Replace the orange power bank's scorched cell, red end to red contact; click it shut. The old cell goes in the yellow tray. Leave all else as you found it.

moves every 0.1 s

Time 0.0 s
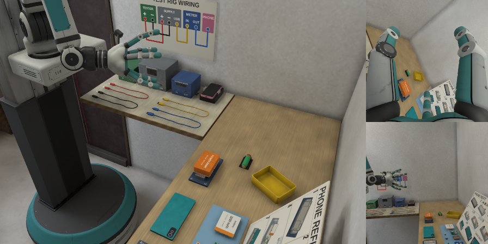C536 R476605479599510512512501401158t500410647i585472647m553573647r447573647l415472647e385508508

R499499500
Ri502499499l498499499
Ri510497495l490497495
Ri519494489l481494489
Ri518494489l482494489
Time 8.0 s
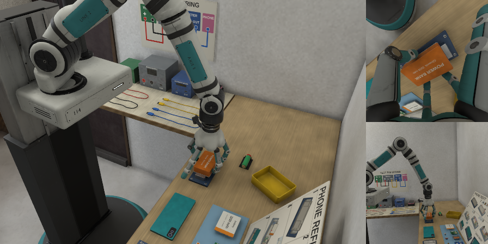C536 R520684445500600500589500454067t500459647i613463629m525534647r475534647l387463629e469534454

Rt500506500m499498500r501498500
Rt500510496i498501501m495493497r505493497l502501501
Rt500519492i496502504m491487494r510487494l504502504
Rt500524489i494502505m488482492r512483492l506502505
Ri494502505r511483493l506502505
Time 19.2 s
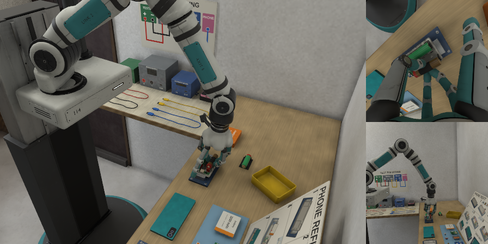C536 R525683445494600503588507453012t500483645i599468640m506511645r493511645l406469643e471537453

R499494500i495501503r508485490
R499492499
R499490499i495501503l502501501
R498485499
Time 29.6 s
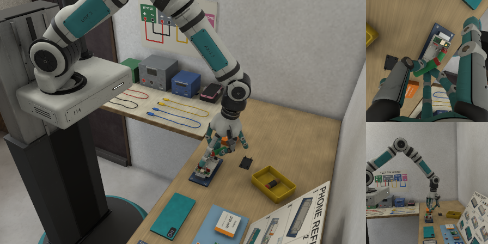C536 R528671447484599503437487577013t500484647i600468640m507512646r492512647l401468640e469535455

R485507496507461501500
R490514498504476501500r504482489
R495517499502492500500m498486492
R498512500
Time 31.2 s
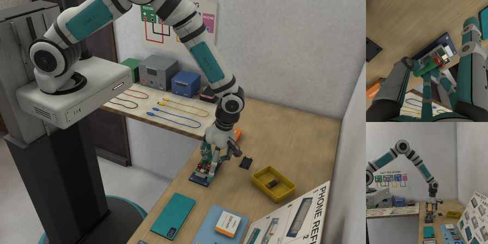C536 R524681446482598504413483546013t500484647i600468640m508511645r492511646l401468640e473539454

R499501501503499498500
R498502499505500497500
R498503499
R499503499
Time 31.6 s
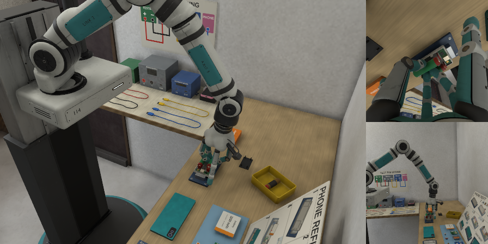C536 R524682446485598508412483545013t500484647i600468640m508511645r492511646l401468640e473540452

R499503500t499523485m500486494r503481489
R498504500
R498504500
R499503499
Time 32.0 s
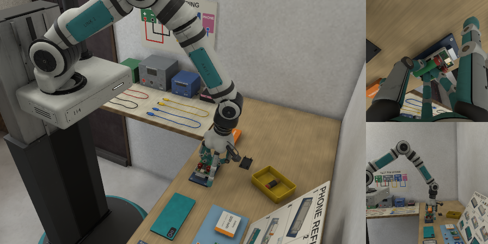C536 R524684446485598508412483545013t500484647i600468640m508511646r492511646l401468640e473541452

hold
R499502500
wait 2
R499500500t500512493m499493497r503491495
R499499500t500499500m500499500r500499500
Rm501500500r499500500
R499499500m501500500r499500500
Rt500500499m501501500r499500500
R500498499t500499500m501501500r499501500
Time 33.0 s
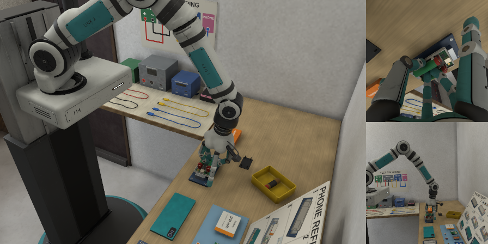C536 R524684446485598508412483545017t500482647i600468640m508514646r491513647l401468640e473541452

R501491499t500496499i501500499m504504499r496504499l499500499
R503482499t500492500i507498495m507508500r492508499l493498495
R506472503500500499500t500490500i510497492m508510501r492510500l490497492
R511468511t500489500m508510501r492510500
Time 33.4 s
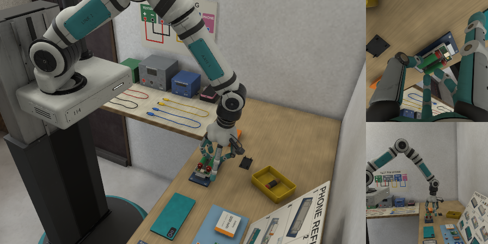C536 R527675447486599508412483545037t500473647i606466635m515522646r484521646l394466635e471537453

R515477526499500497500t500489500m507509501r493509501l493498494
R517491540498500496500t500489500i504499497m507509500r493509500l493498494
R517500546497500496500t500489500m507510500r493510500
R518501546497501496500t500489500i504499497m507510500r493510500l497499497
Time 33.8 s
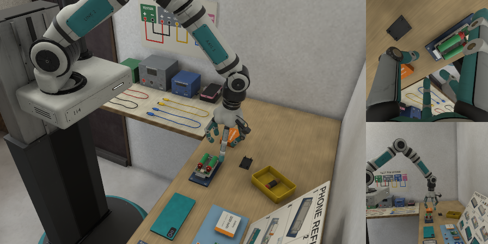C536 R535672464491599504412490546065t500459646i609465633m523532647r476532646l388464630e470535462

R518501546498501495500t500489500i504498496m507510500r493510500
R517501546498500495500t500491500m506508500r495508500
R517502544498500495500l498499498
R515505541499500496500
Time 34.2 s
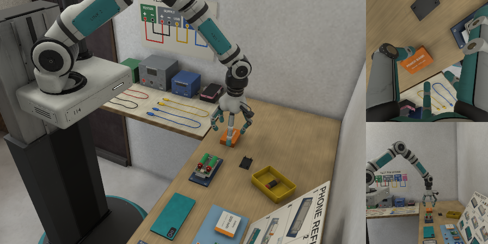C536 R544673484497600501411497546086t500449646i611464631m530541647r471541646l388464630e473538473

R511512530499500497500r499501500
R506519517l499500499
R502521507
R499517502
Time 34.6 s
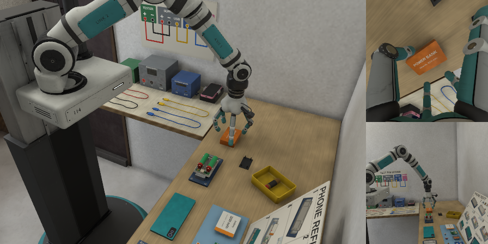C536 R547682491499600500411499546087t500448646i611464631m530542647r470541646l388464630e476545479

R498509500
R498502499500500499500
hold
hold
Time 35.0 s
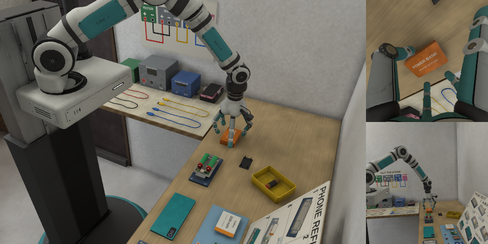C536 R546683491500600500411500546087t500448646i611464631m530542647r470541646l388464630e477546479

R499508500t500502500m499499500r501499500
R499516500t500505500m497496500r503496500
R499517500t500508500m495493500r505493500
R499512500t500510500m494491500r506491500
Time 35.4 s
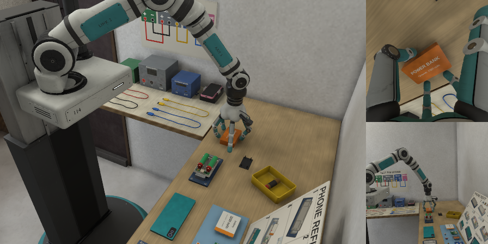C536 R546690491499600500411500546075t500455647i611464631m527537647r473537646l388464630e479550479

R498506500t500511500m493490500r507491500
R498502499t500503500m499498500r501498500
Rt500510496i500501500m495493497r505493497l501500501
Rt500520492i497501503m490486494r510486494l504501503
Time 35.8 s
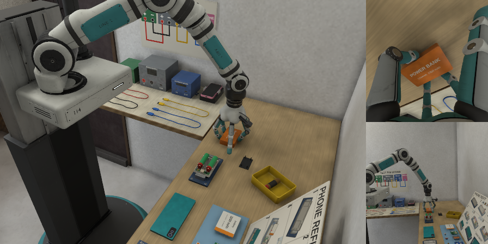C536 R546691491500600500411500546063t500461646i610464632m523532646r477532646l389464631e480551479

Rt500525489i494502505m487482492r513482492l506502505
R499499500t500523490i494502505l506502505
Rt500524490i494502505m489481492r511482492l506502505
Ri494502504l506502505
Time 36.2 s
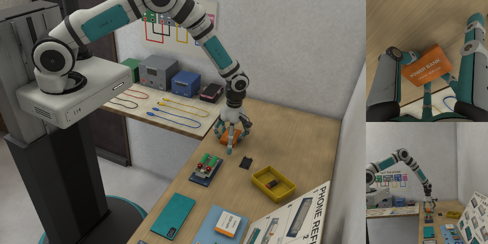C536 R546691491500600500411500546061t500462646i604466637m522532646r478532646l395466636e480552479

Ri496501503l506502504
hold
R499497500
R499491500r510481492l504501502
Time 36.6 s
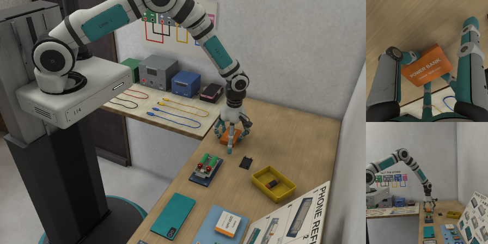C536 R546690491500600500411500546061t500462646i600467640m522532646r478532646l402468641e480551479

R499482499l505502503
R498470498
R495462494m490481492l504501502
R488467482
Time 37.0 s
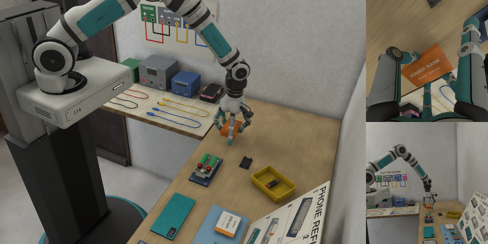C536 R545678489500600500411500546061t500462646i600467640m522532646r478531646l407470644e475543478

R480478469
R475488461501500500500l503501501
R474495458
R474499458
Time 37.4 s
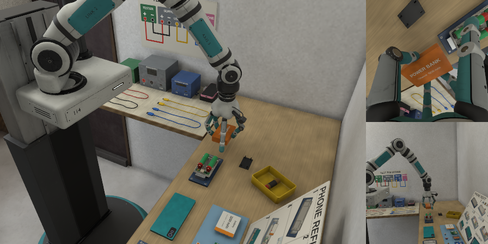C536 R536673474500600501412500547061t500462646i600467640m522532646r478531646l410471645e469534470

R474500459499500500500m491480492r509481492
R473499459
R474499459
R475501461
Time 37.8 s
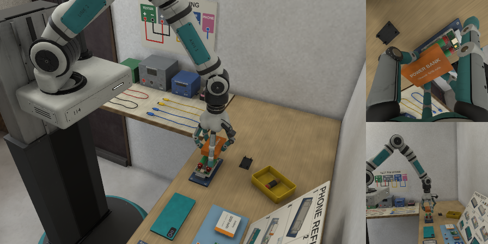C536 R525674456501600500411500547061t500462646i600467640m522532646r478531645l411471645e464529461

R478504466
R486509479
R494513492
R498509499r508480493
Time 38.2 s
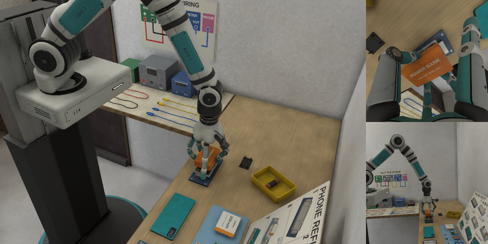C536 R519678446500600500411500546061t500462646i600467640m522532646r478531645l411471645e464529455

hold
hold
R498501500
R498505500
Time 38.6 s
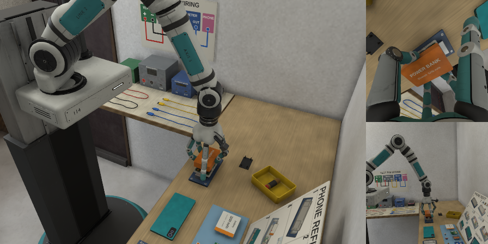C536 R518679446500600500412500547061t500461646i600467640m522531646r478531646l411471645e465530455

R499507500
R499507499
R499507499
R499506500m492480492
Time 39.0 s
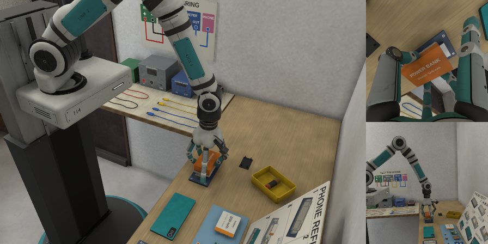C536 R519683446500600500411500547061t500461646i600467640m522531646r478531646l411471645e467532455

R499505500
R499504500
R498503500
R499503500
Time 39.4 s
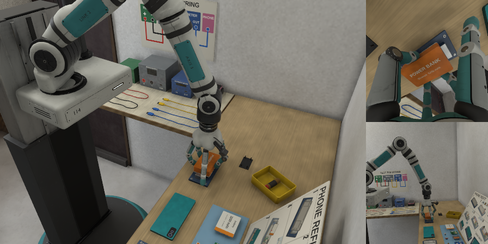C536 R518685446500600500411500547060t500461646i600467640m522531646r478531646l411471645e468534455

R499504499
R499505499
Rr507480492
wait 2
R499502499t500513496m496489497r504489497
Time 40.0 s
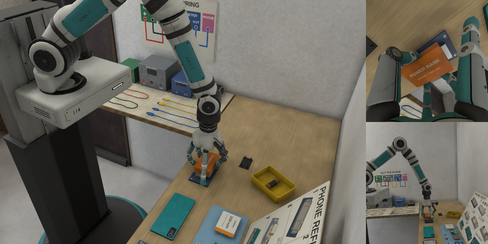C536 R518685446500600500411500546060t500461646i600467640m522531645r478531645l411471645e469534455

R499500499t500501500m500500501r500500501
Rt500499500m500501500
Rr499500500
Rt500499499m501500499r499500499
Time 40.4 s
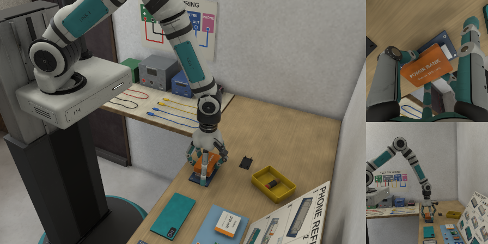C536 R518685446500600500411500546064t500459646i600467640m522533646r477533646l411471645e468534455

R499498500t500499500r499500499
R499491500t500495500i501500499m504503500r497503500l498500499
R499482500t500491501i506498495m508508501r493508501l488496494
R498471500500500499500i505498496m509509501r492509501l487496492
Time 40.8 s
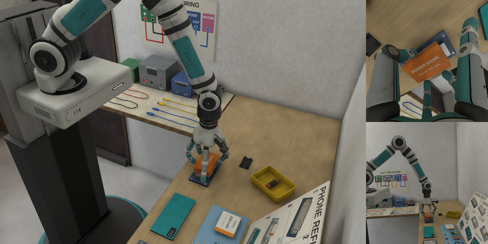C536 R519680446500600500412500547078t500453646i600467640m527538646r473538646l404469642e466531455

R498462500499500497500i512496490m505505500r495506500l487496492
R500457499498500490500m501501500r499502500l489496492
R500457499498500483500i508498494l490496492
R500460499497500479500l493498494
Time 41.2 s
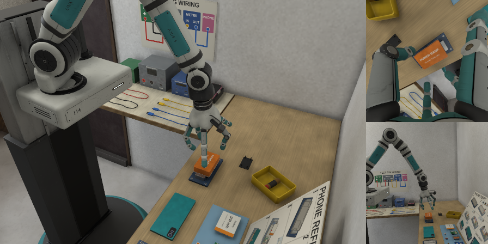C536 R520662446519598497413519546085t500450647i608465633m530541646r470541647l390464632e452519457

R500464499496500477500i504499497
R501466500496500477500i504499496l497499497
R501466500497500477500
R501467500497500478500i503499497
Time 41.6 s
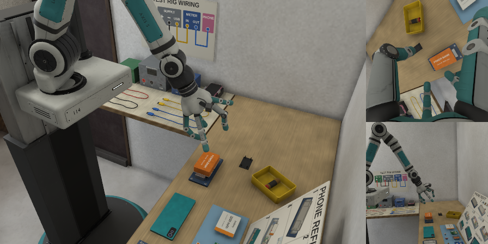C536 R521646446552585491425550544085t500450647i610465632m530541646r471541647l389464630e434509460

R500470499497500480500
R500478498497500484500
R500486499498500489500
R500493499
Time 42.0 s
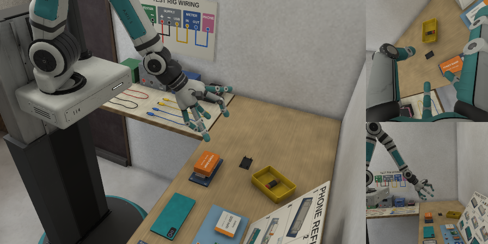C536 R522638446568572488437566542085t500450647i612464630m530541646r471541647l389464630e426506462

R500497499500500498500
hold
hold
hold
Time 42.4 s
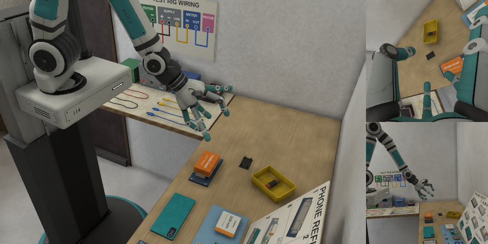C536 R522637446569572488438566542085t500450647i612464630m530541646r471541647l389464630e426506462

hold
hold
hold
hold
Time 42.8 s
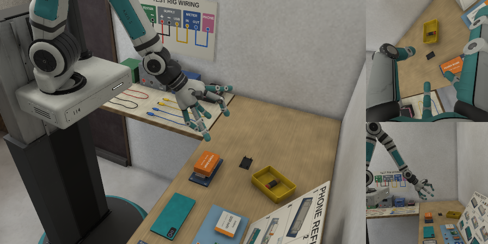C536 R522637446569572488438566542085t500450647i612464630m530541646r471541647l389464630e426506462

hold
hold
hold
hold
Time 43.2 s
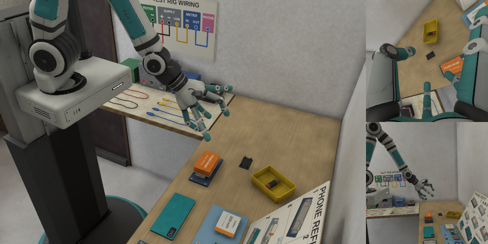C536 R522637446569572488438566542085t500450647i612464630m530541646r471541647l389464630e426506462

done
